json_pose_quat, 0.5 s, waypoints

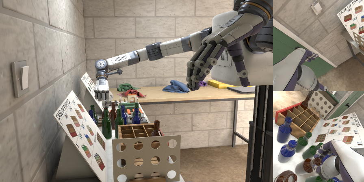R 593 -363 157, 0 2 -100, 0 100 2, 16, tips 15 32 124, 24 63 125, 6 63 125, -10 40 60, -21 40 55. L 350 430 390, 0 0 -100, -100 0 0, 96, tips 15 12 123, 21 -106 124, 4 -106 125, -13 -107 122, -28 -104 102. Base. Camera 581 895 467, -12 -97 -19, -99 13 -2
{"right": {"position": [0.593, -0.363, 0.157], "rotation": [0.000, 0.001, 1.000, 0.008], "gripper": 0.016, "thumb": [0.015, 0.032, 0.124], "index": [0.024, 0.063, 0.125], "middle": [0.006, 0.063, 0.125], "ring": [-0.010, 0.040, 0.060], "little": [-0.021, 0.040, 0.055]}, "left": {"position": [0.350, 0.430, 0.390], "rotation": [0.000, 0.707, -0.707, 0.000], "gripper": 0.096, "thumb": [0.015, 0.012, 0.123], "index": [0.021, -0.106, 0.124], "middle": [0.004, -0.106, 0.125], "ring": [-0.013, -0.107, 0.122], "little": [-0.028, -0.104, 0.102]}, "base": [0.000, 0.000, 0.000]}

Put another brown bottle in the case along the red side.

{"right": {"position": [0.582, -0.348, 0.283], "rotation": [0.002, 0.000, 1.000, 0.009], "gripper": 0.001, "thumb": [0.018, 0.055, 0.115], "index": [0.022, 0.051, 0.121], "middle": [0.005, 0.052, 0.120], "ring": [-0.010, 0.041, 0.057], "little": [-0.021, 0.041, 0.052]}, "left": {"position": [0.349, 0.430, 0.390]}}
